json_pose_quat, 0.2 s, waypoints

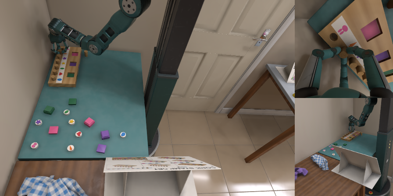R 512 -268 52, 1 -3 -100, -46 89 -3, 17, tips 0 -18 151, 14 8 151, -14 8 151. Base. Camera 129 788 919, -16 -62 -77, -99 5 16
{"arm": {"position": [0.512, -0.268, 0.052], "rotation": [0.000, -0.237, 0.971, -0.015], "gripper": 0.017, "thumb": [0.000, -0.018, 0.151], "index": [0.014, 0.008, 0.151], "middle": [-0.014, 0.008, 0.151]}, "base": [0.000, 0.000, 0.000]}

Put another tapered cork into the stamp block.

{"arm": {"position": [0.513, -0.268, 0.050], "gripper": 0.003, "thumb": [0.000, -0.014, 0.149], "index": [0.007, 0.004, 0.148], "middle": [-0.008, 0.006, 0.148]}, "base": [0.000, 0.000, 0.001]}
